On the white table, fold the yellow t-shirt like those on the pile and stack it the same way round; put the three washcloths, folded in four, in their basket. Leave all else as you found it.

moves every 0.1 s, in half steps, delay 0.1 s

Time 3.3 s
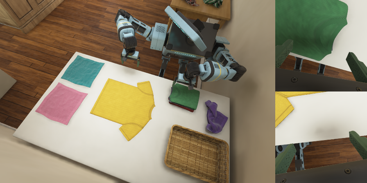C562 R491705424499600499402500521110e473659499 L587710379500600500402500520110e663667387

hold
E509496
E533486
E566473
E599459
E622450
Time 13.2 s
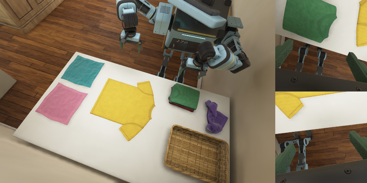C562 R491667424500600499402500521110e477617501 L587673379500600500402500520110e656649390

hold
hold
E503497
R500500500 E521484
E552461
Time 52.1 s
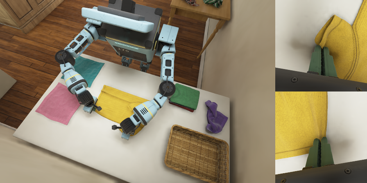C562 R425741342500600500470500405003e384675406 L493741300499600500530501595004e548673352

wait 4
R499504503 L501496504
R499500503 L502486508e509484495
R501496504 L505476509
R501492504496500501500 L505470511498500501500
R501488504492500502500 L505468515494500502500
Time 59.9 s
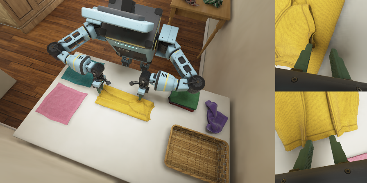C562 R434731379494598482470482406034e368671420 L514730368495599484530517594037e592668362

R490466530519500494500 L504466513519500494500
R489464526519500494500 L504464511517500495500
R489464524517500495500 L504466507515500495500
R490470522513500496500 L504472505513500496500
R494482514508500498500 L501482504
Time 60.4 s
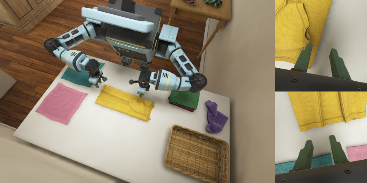C562 R432721386500600499470499405034e365667424 L515721370499600499530501595037e592663361

hold
hold
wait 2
R501500504500506500503 L489498491500508500500e487492493
R501500510500514500500e497494503 L478498484500514500500e477490488
R502500514498518501500 L473496479500516500500
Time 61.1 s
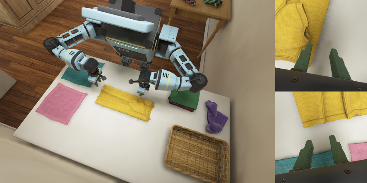C562 R432720387500600500468500405036e364667424 L514720370500600500532500595037e591662360

R504500513498520501500 L470496478500516500500
R504502513497520499500 L470496478500516500500
R502500514497520499500 L468496477500518500500
R502500514499522498500 L464496478500520500500
R504500511499524498500 L464496478500520500500
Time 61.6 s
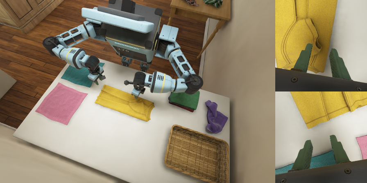C562 R432720391500600498449498414037e363666426 L505719363500600500548500587037e581661356

R504500511498524501500 L461496476500522500500
R503500510498526501500 L459496477498522501500
R505500509497526499500 L458498479498522501500
R504500507497526499500 L458498479500522500500
R504500507497528499500 L456498480500524500500
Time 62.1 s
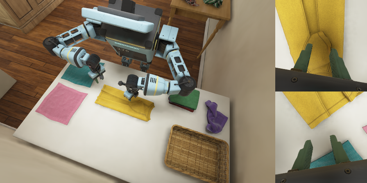C562 R434720394500600496430497429037e363667426 L494718357500600500566500576037e570661353

R504500507497528499500 L457498482500524500500
R504500505497528499500 L455498484500524500500
R503500503497528499500 L454498485500526500503e456492495
R503500503498528501500 L452500488498526501500
R503500503498528501500e503496495 L453500491498524501500
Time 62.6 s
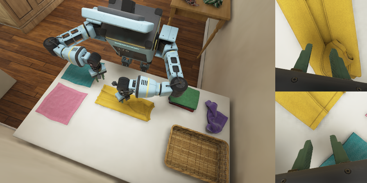C562 R435720395500600494415497448037e363668426 L483718353500600501580499560040e560660351

R504500501497528499500 L455500495501526502500
R504500501496528499503 L455500497501526502500
R504502501497528499500 L454500502500526500500
R504500499497528499500 L453500504498526501500
R504500499497528499500 L454500506498524501500
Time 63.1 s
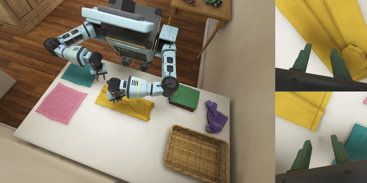C562 R436721396499600492403497475040e364668425 L469718352500600500593500536040e545661352

R506500498497528499500 L454502508500524500500
R506500498497526499500 L456504507500524500500
R505502496497524499500 L456508507500526500500
R506504494497524499500 L456508507500524500500e457498509
R508508491497524499500 L455510510501524502500
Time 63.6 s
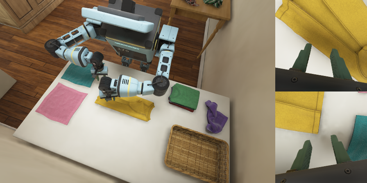C562 R437721395497600490400497498040e365670423 L458719353500600500599500515040e535662353

R509512489497522499500e509504489 L455510510499522503500
R510516486497522499500 L455512510500522500500
R512516484497520499500 L458512507500522500500
R512516484499520498500 L459514509500520500500
R510514484499518496500 L461512508500518500500
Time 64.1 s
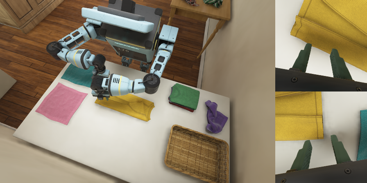C562 R440724392496599489402498519040e368672420 L446722356500600500600500494040e523663357

R509514487497516497500 L461512510500520500500
L463512507499518503500
R501502497500502500500 L464512507499516503500
L468512506500516500500
L471510507500514500500
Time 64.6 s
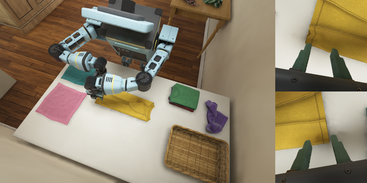C562 R441727389497599489405500530040e370674418 L436725358500600500597500477040e512665362

L483506505500508500500
L492502502
hold
hold
R502506499 L502506499
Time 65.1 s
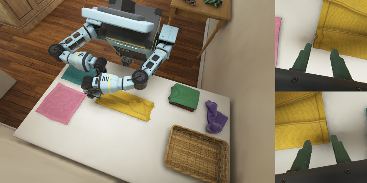C562 R441727389497599489405500530040e370674418 L431727359500600500595500470040e508666365

R504512499 L506512498
R504516499 L507518496
R504518501 L505518496
R504520501 L505520496
R504522499 L506522498e506504498
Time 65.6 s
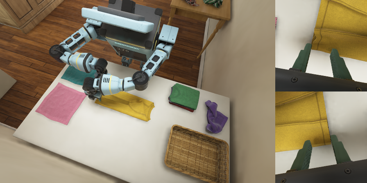C562 R442730389497599489405500530040e371677418 L433730358500600500595500470040e509668364

R504522499 L504522499
R502522499 L502522499
R500522500 L502524499
R500522500 L501522497
R500522500500502500500 L501520497
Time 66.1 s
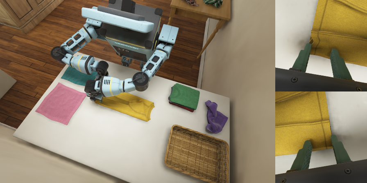C562 R443736389496599489404500530040e372680418 L434736358500600500595500470040e509670364

R502520499 L500520500
R502516499 L501518502
R500514500 L501514502
L500510500
hold
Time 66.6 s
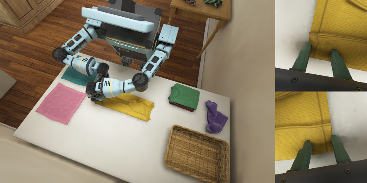C562 R443740389496599489405500530040e372682419 L434740357500600500595500470040e509673365

hold
hold
R502510499500500500493 L504510499500500500493
R506510498500500500490 L506510498500500500490
R508508498500500500490 L508510498500500500490
R506508498500500500490 L510510497502500499490
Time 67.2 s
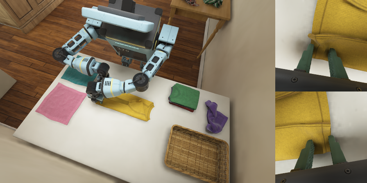C562 R444740389496599488405500530028e373682418 L434740357500600500595500470028e510673364

R508510498 L510510497
R508510498502500499492 L510510497499500498492
R508508498e506498492 L511510495499500498500
R508508498500500500494 L511510495500500500495
R508508498 L511508495
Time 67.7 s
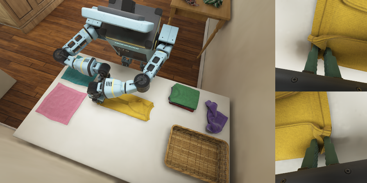C562 R446740388496599489405500530009e374682417 L436740357499600500595500470009e512673363

R508508498 L511510495
hold
R504508499 L507508496
hold
hold
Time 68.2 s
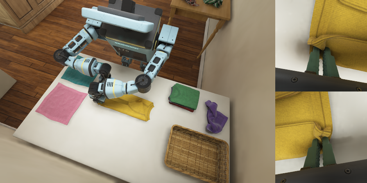C562 R447740388496599488405500530008e375682415 L437740357499600500595501470009e514673362

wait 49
R504496499 L505496496
R506482498 L508482498
R508472498500500500495 L510470497499500498495
R508464498 L508464498e508474493
R510462497 L510462497e512472492
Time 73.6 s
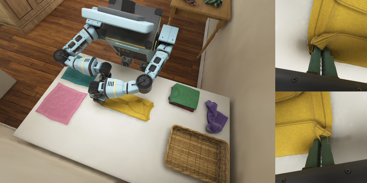C562 R448736388496599488405500530004e376681414 L439736356500600500595500470004e515671361

R511460496 L511460496
R515460495 L513462496503500501500
R515462495501500502500 L515462495
R519462494501500504500 L519460492501500504500
R521464494502500506500 L521462494502500506500
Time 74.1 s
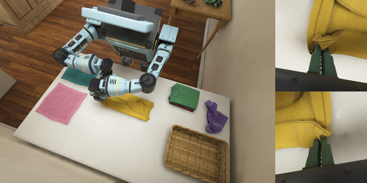C562 R452725386495599489405499530004e379675410 L442725355499600500595501470004e519665359

R525462492502500506500e532470469 L524462490502500506500
R527466492504498505500e532456469 L526464490501500504500
R526468490502500506500e533448471 L526468490501500504500
R528470489502500506500e532456474 L528470489502500506500
R529472491e535458477 L528472489e537484491
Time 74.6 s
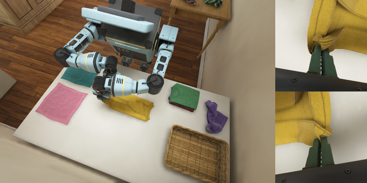C562 R459715384490599490405494530004e388666402 L449715352494600501595506470004e528661355

R529476491501500504500e534454481 L529476491503500503500e533484492
R526478490501500504500e533464484 L524478490501500504500
R524482490501500504500e527480485 L522482491501500504500
R513492496 L515492493
hold
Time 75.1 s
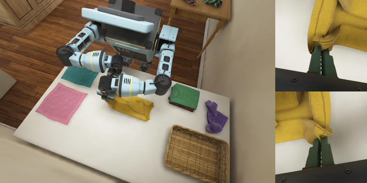C562 R466709381487599492405490530004e397656397 L456709350490599503595510470004e538658353

hold
R500500500 L498500501
hold
hold
hold
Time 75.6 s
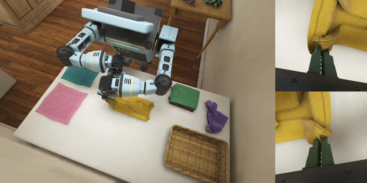C562 R466709381487599491405490530004e397656396 L456709349490599503595510470004e538658352

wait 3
B500503500
B500508500
B500514500
B501520500
B501525500
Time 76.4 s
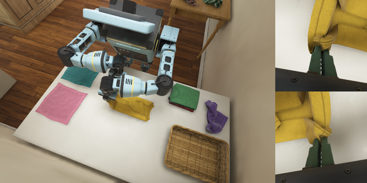C562 R469709380487599491405490530004e400656395 L459709349491600503595510470004e541658351

L502500499 B501528500
B501531500
B501534500
B501535500
B501536500
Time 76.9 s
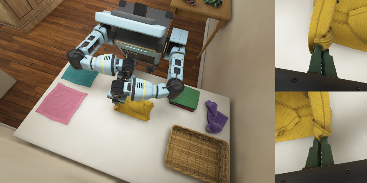C562 R484709375487599491405490530004e415656390 L474709343491600503595510470004e556658346

B501535500
B501533500
B501531500
B501527500
B501523500
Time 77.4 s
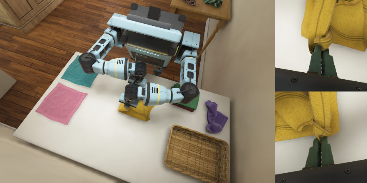C562 R502709369487599491405490530004e433656384 L492709337490599503595510470004e574658340

B500518500
B500513500
B500508500
hold
hold
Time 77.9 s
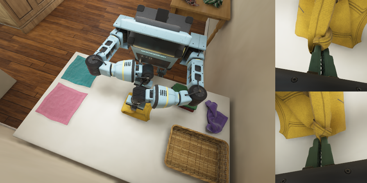C562 R511709366487599491405490530004e442656381 L501709334490599503595510470004e583658337

hold
hold
hold
hold
R510506497501500504500 L508506498501500504500
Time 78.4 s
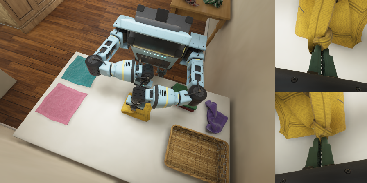C562 R510709366487599491405490530004e442656381 L501709334490599503595510470004e583658337

R517512493502500506500 L517512493502500506500
R524514490502500508500e538486486 L524516490502500508500
R524516490503500510500e540474486 L524516490503500510500
R524518490503500510500e548484485 L524518490503500510500
R524522490503500510500e546502486 L524524490503500510500
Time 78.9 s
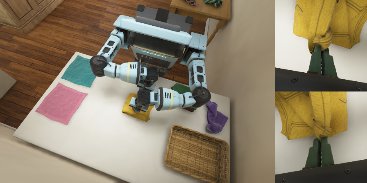C562 R515712364481598493406484530004e449653378 L505712333485599505594516470004e590661336

R526522488503500510500 L522520489504500511500
R524528490504500511500 L524528489505500511500
R524526490504500511500 L522526489504500511500
R524528490504500511500 L522530491504500511500
R522528491504500511500 L520530492504500513500
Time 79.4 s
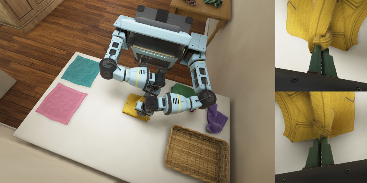C562 R521719361471596497408474529004e462655375 L511719330475597508592526471004e601667336

R520530492504500511500 L518530490504500513500
R519530494503500510500 L516530491504500511500
R517530495503500510500 L515530493503500510500
R515528493503500510500 L513528494503500510500
R513528494503500510500 L511528495503500510500e523514507
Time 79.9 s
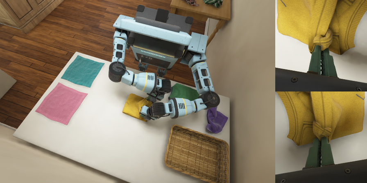C562 R527727359462592500411463528004e474660373 L516727328465593511589537472004e611675338

R511526496500500508500 L511526495500500508500
R510522497500500506500e521522502 L509524495500500508500
R506514498501500504500
hold
hold
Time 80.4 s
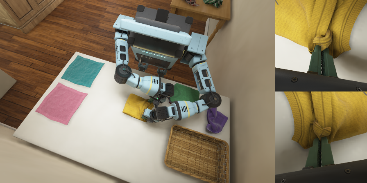C562 R530734358455589501414457528004e482665374 L519734327458590513586544473004e616679340

L500502500
L500502500
hold
hold
L498500501
hold
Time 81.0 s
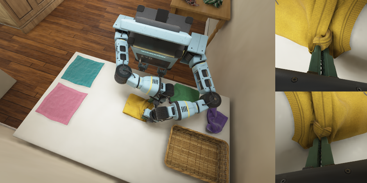C562 R530733358455589501414457527004e482665374 L519734327458590513586544473004e616679340

hold
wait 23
R504500499500500500510 L504498499502500499510
R508498498500500500516e507514502 L506498498502500499516
R508496498e507520502 L508496498500500500500
R508496498500500500508e507518502 L508496498500500500509
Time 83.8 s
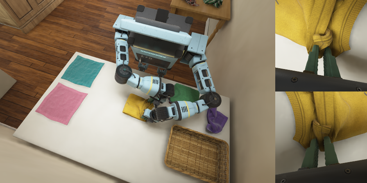C562 R530733358455589501414457527020e482666374 L519733327459590513586544473019e616679340

R508496498e509516501 L510496497
R508496498e503514501 L508496498
R504498499e503522501 L504498499
Re499530504
R499498498500500500508e497530505 L499498498500500500508
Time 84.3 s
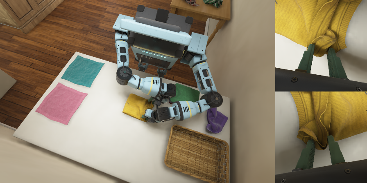C562 R532732357455589502414457527028e483671374 L521733326459590514586544473028e617678340

R502498499 L502500499
R506498498 L506498498
R511498496499500498500e506488500 L511498496497500497500
R513502496498500492500e503482497 L515502495498500492500
R515502495496500489500e497484497 L517502495497500490500
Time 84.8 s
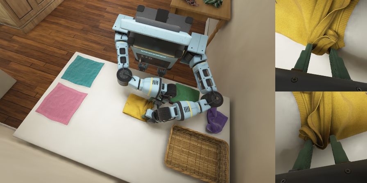C562 R534732356456590501414458527036e484673375 L523732325460591512587542472036e618677341

R519504494496500487500e497488497 L519504494496500487500
R523502493496500487500e497488499 L521502494495500485500
R523504493495500485500e499490498 L523504493495500485500
R523504493495500485500e496492499 L522504491496500487500
R521504494496500487500 L521504494496500487500
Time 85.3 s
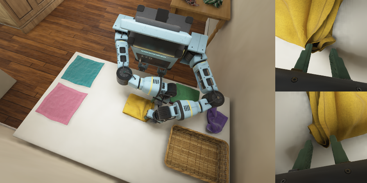C562 R539733355468595497409470529036e483670374 L529733324472596509591529471036e618674340

R519502494496500487500 L519502494496500487500
R517502495496500489500 L517502495496500489500
R511502496498500492500 L511502496498500492500
hold
R500500500
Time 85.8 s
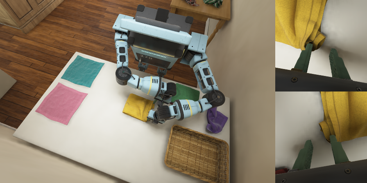C562 R544733353477597494407480530036e482671374 L533734322481598506593520470036e617672339

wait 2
R510500497499500496500 L510498497499500496500
R521498494496500489500 L521498494496500489500
R527496492495500483500 L526496490495500483500
R525492492495500483500 L524492490495500483500
R515484495495500485500 L517484495495500485500
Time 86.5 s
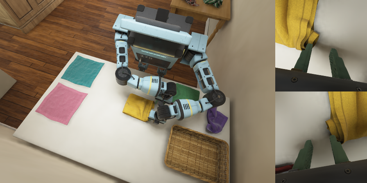C562 R547733352485599492405488530036e482672374 L536733321488599504595512470036e617671339

R506472498496500489503 L508474500496500489503
R500456500498500492500 L499458503498500492500
R496444501498500494500 L494444502498500494500
R492454502499500496500e482474497 L492452502498500494500
R489472504499500496500 L490470503
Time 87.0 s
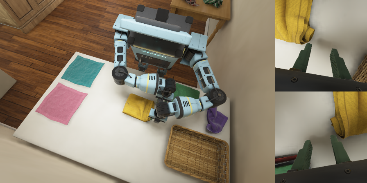C562 R549723352495599489405498530039e477669374 L538724320498600501595502470039e614665338

R485486505 L487486504499500498500
R481494506500500500503 L483494505499500498503
R477498507 L478498509
R469500509 L472498511e478494496
R464500511 L464498513e472494496
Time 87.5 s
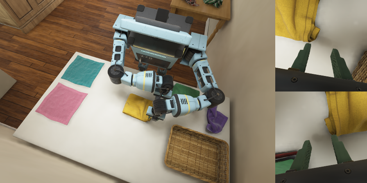C562 R545719353496599488405500530042e472667374 L534719322500600500595500470042e609663337

R460498512 L460500514e465498496
R454498514 L455500518e461498497
R450498515 L451498519500500500503
R446498517500500500503 L448498520
R443500520 L446500521
